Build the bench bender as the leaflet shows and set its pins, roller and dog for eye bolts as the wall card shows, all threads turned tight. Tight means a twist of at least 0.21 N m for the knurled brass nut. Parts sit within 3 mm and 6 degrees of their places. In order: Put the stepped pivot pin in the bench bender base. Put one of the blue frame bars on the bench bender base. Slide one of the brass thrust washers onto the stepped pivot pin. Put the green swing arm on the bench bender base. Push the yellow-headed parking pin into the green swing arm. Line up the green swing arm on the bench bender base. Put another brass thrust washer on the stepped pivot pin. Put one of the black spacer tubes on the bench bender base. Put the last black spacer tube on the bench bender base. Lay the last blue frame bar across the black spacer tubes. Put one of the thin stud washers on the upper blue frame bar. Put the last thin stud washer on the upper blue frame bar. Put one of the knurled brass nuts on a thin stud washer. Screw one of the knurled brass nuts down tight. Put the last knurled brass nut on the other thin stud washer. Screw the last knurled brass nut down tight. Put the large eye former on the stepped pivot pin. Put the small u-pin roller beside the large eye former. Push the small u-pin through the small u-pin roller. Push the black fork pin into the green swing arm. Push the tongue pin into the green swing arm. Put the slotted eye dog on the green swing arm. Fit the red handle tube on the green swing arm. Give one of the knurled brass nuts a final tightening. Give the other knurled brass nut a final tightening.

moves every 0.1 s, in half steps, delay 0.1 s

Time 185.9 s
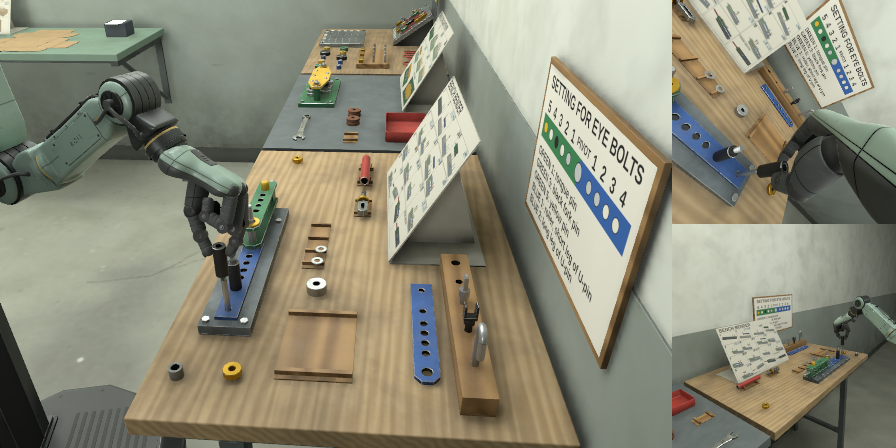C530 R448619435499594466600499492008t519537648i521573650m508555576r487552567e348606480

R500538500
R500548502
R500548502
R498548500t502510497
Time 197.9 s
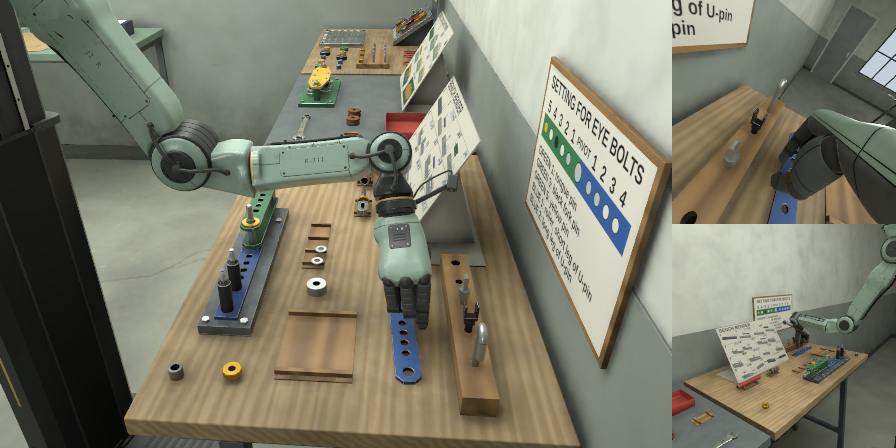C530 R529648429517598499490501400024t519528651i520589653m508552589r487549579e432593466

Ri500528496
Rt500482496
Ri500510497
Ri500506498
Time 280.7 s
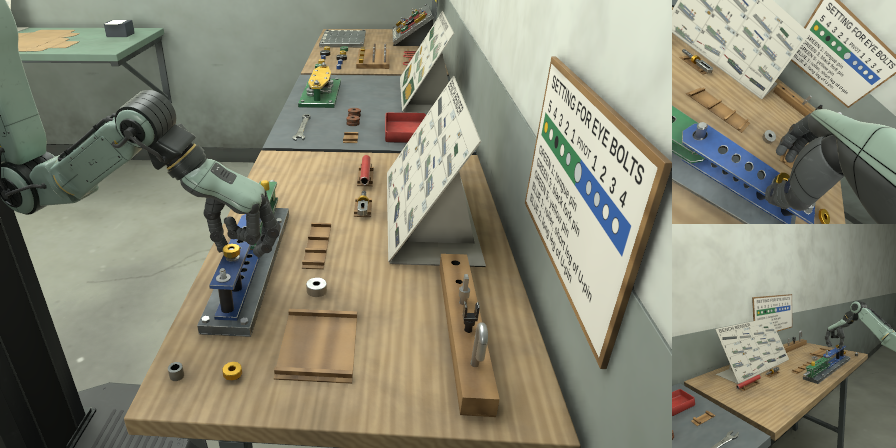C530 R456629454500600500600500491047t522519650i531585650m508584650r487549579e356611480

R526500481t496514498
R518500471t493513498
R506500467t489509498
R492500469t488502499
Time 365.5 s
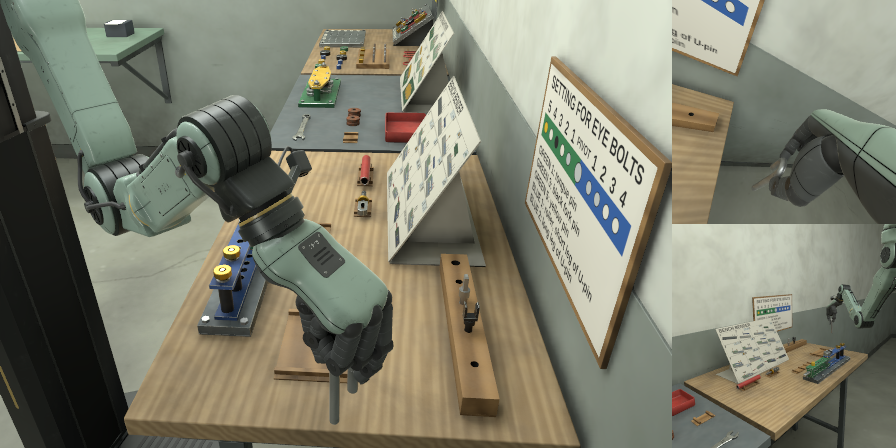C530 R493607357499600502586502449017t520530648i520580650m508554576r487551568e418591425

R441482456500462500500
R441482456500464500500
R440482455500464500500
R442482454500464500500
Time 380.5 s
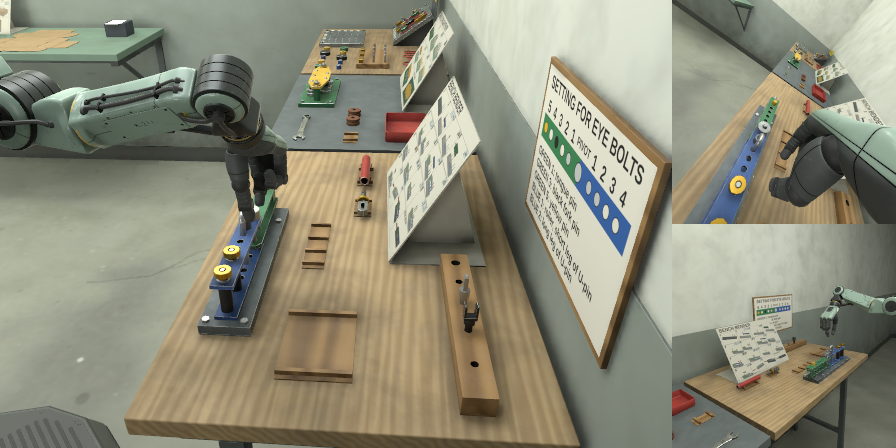C530 R461611454499600498524502597019t519529649i520583650m508553589r487548580e378567450

B529499445
B531498440
R499500497 B533498437
B534498437
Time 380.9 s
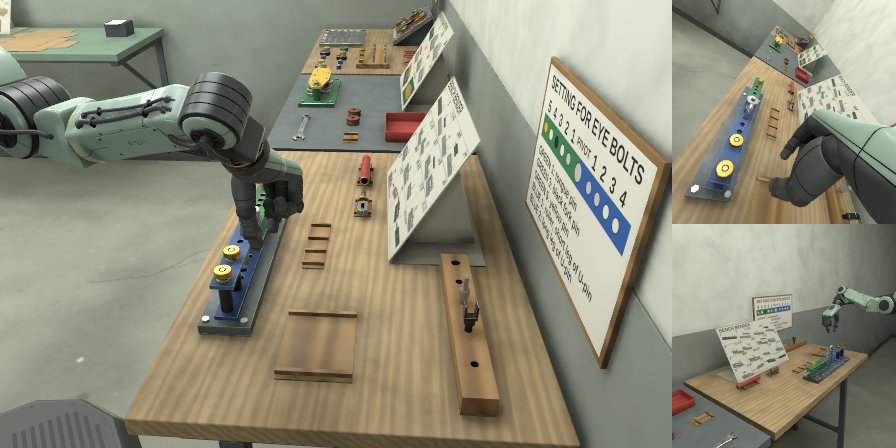C530 R468611426498600498543502590019t519529649i520583650m508553589r487548580e387567439

B534498435
B534498434
R500500500 B535498434
B534498435
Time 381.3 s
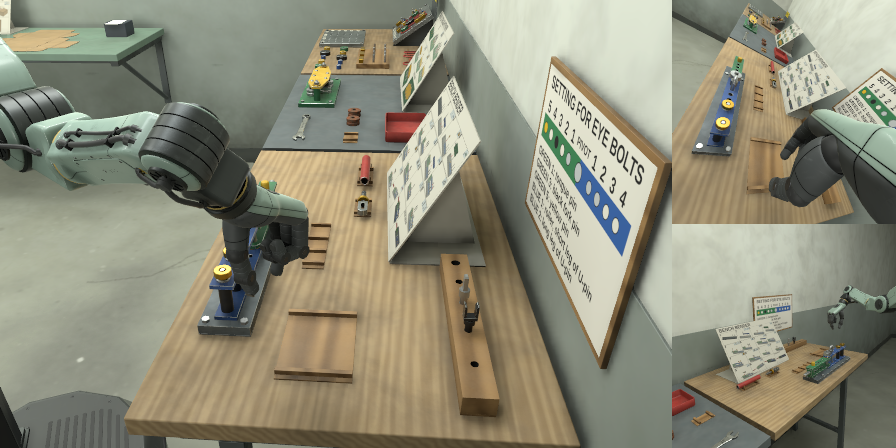C530 R470611401498600499558502581019t519529649i520583650m508553589r487548580e392567430

B533498436
B532498440
B530498443
B528498447
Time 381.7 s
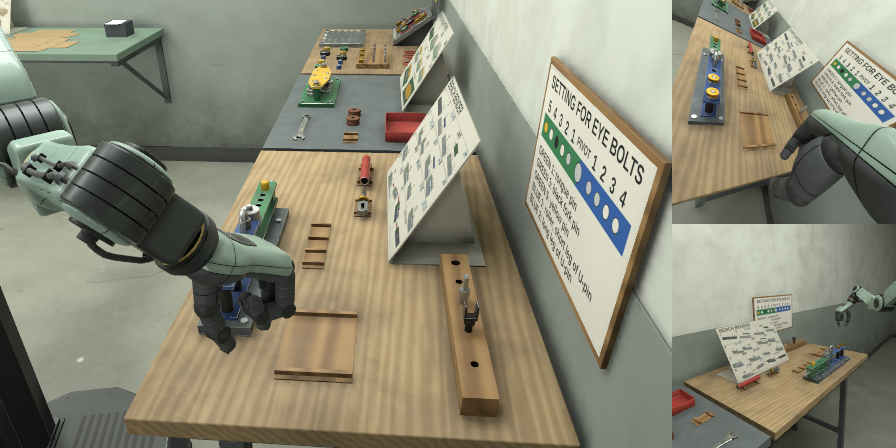C530 R467611374498600499573502568019t519529649i520583650m508553589r487548580e396567417

B526498452
B523499458
R500500502 B520499463
B517499468
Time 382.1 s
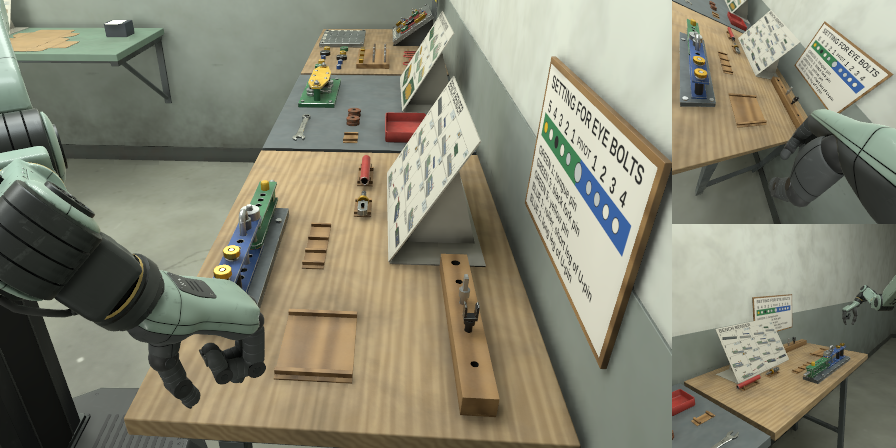C530 R461611353498600500583502556019t519529649i520583650m508553589r487548580e397567405

B513499474
B510499481
R501498502 B506499487
hold
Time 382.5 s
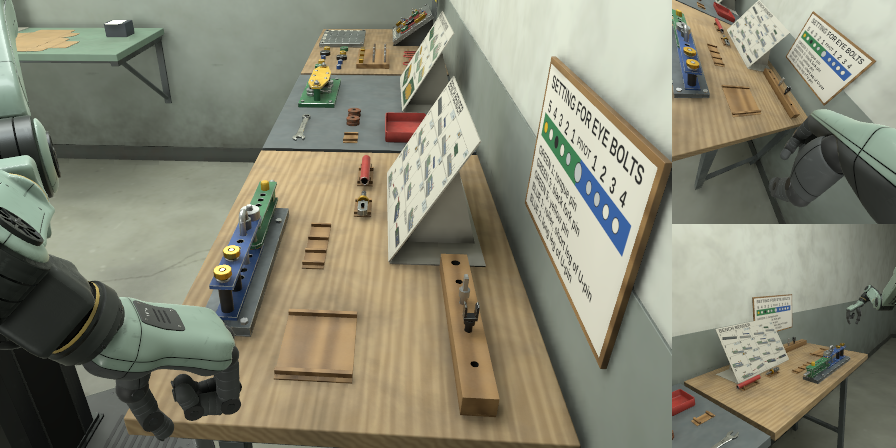C530 R457611345498600500586502551019t519529649i520583650m508553589r487548580e397567402

hold
hold
hold
hold
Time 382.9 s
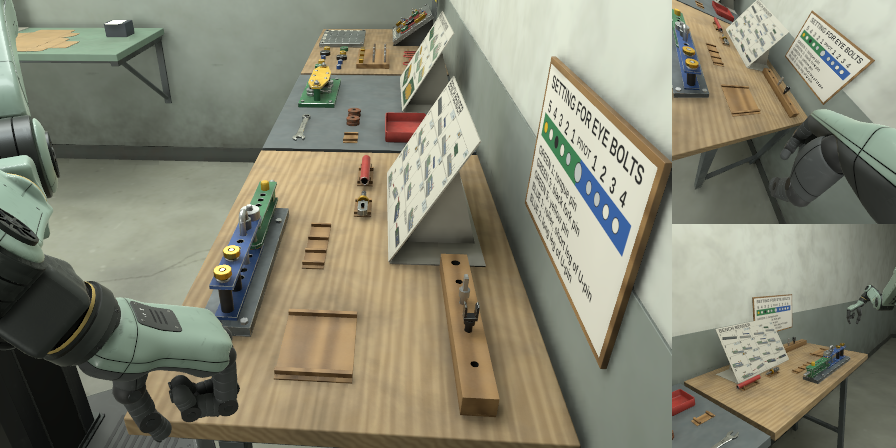C530 R457611345498600500586502551019t519529649i520583650m508553589r487548580e397567401

hold
hold
hold
R518502515500504500500 B500500500
R540504533500508500500
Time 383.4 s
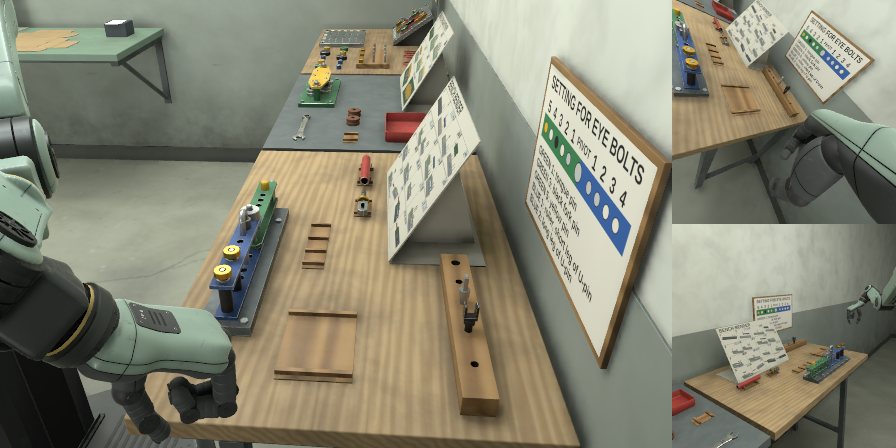C530 R457611345498600500586502550019t519529649i520583650m508553589r487548580e397567401

R562508549500512500500
R576510559499514498500
R580510564499516498500
R578510565500516500500
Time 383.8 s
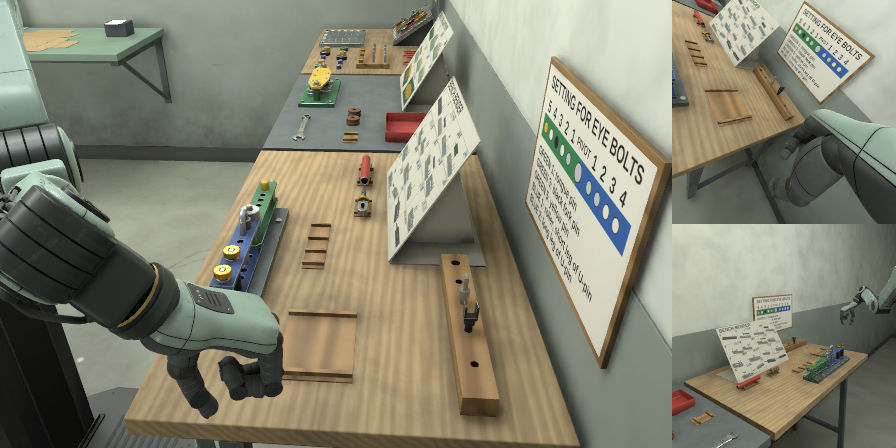C530 R472613357498600500591502541019t519529649i520583650m508553589r487548580e403575411

R578510565500516500500
R579510562499516498500
R580510564499516498500
R580510564499516498500
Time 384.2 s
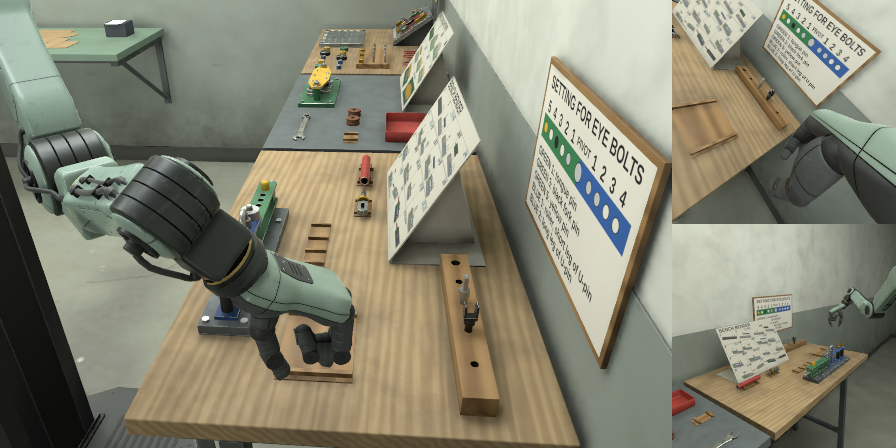C530 R490615371498600500596502529019t519529649i520583650m508553589r487548580e410579421

R580508564499516498500
R580510564499516498500
R580510564499516498500
R580510564499516498500
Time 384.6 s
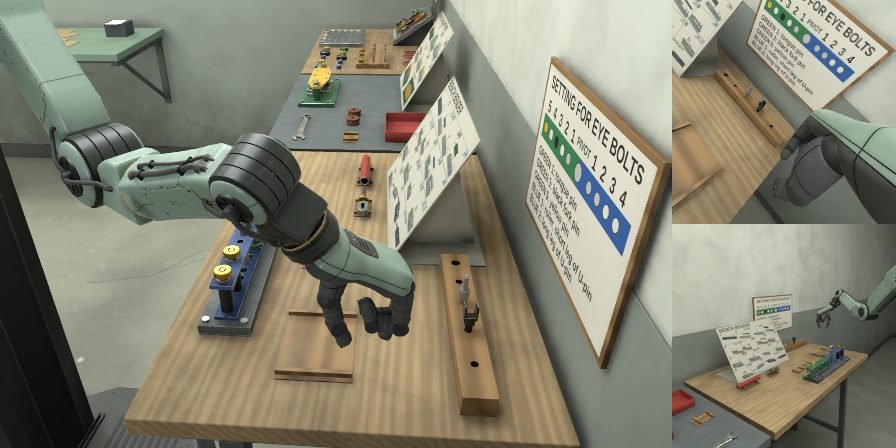C530 R506617383498600500598502519019t519529649i520583650m508553589r487548580e415580428

R580510564499516496500
R578510565499516498500
R578510563499516498500
R579510562499516498500
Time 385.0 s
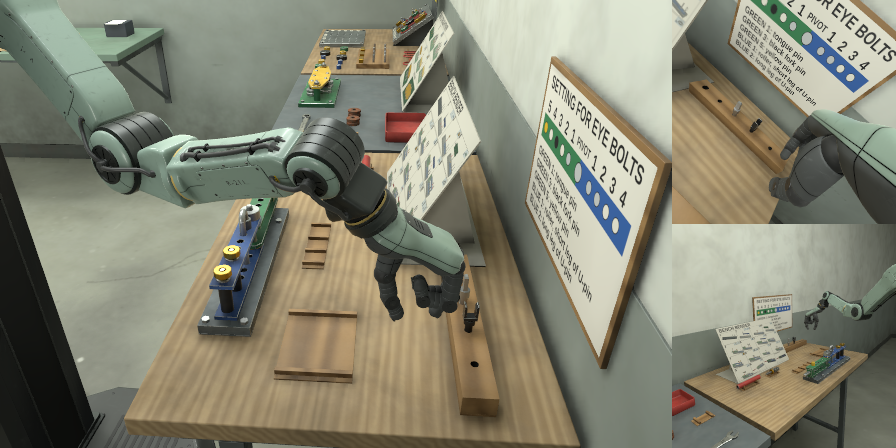C530 R524620398498600500600501506019t519529649i520583650m508553589r487548580e424578436

R579510560499516498500
R574510558499514496500
R557518545499512496500
R537526530499508498500
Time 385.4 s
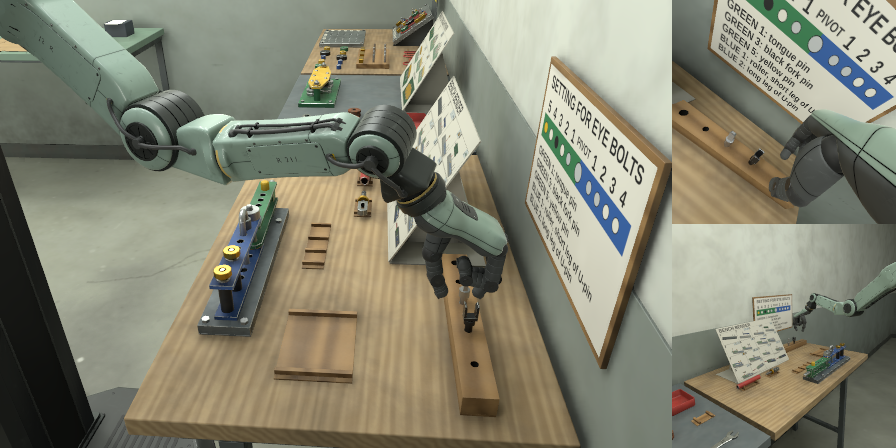C530 R543623413500600500600500493019t519529649i520583650m508553589r487548580e435571445

R518528515
R505522503
R499514498
hold
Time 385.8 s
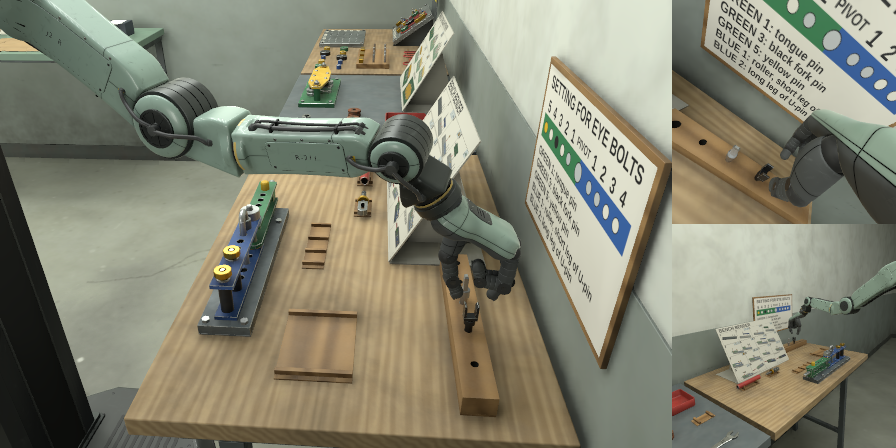C530 R547628416500600500600500491019t519529649i520583650m508553589r487548580e436569446

hold
hold
hold
R499514504
R499528511
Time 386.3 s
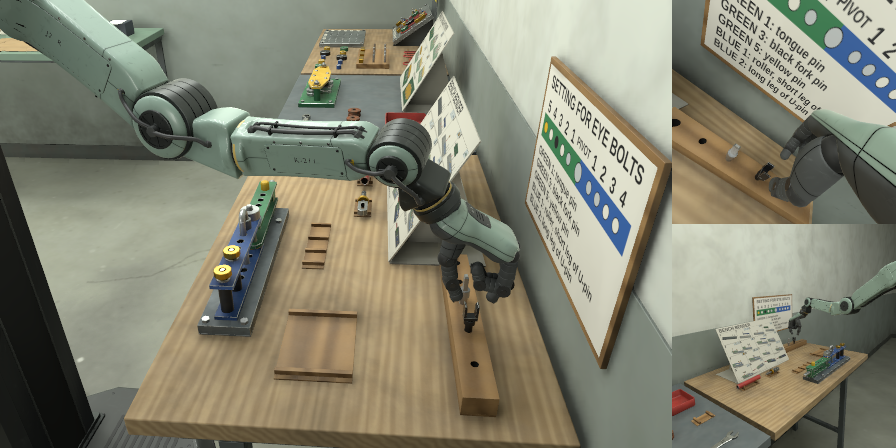C530 R547628416500600500600500491019t519529649i520583650m508553589r487548580e436570446

R502532512
R502530508
R501522504498498501500
R498516501
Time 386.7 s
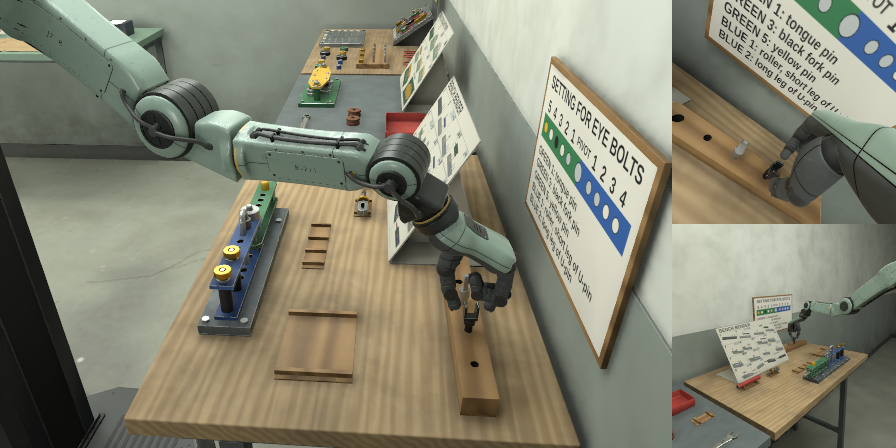C530 R547635418500600500600500491019t519529649i520583650m508553589r487548580e437570447

R498508501500500500500
hold
hold
Rt500502500i499499500
Rt500505500i500496500
